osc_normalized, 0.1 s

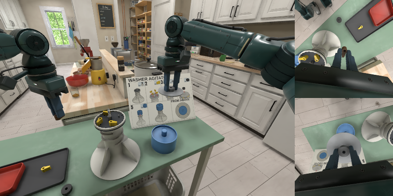R 536 -227 308, -1 1 -100, -17 99 1, 31. L 515 176 270, 0 0 -100, 65 76 0, 14. Base. Camera 118 -23 500, 86 -22 -47, -25 -97 0

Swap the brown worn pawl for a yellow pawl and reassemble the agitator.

[0.000, 0.000, 0.000, 0.000, 0.000, 0.000, 0.99, -0.014, 0.138, -0.048, 0.005, 0.001, -0.062, 1.00, 0.000, 0.000, 0.000]
